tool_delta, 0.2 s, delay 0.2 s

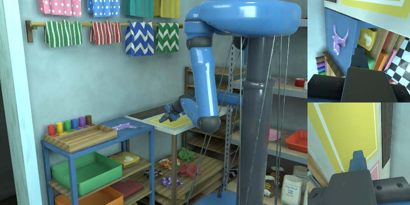R 192 523 1811, -56 65 52, -47 -76 44, 0. L 43 523 1651, -55 65 52, 48 76 -44, 0. Base. Camera 1323, 0 24 97, 100 1 0

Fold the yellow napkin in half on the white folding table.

R500500500500500500501 L500500500 B481428500
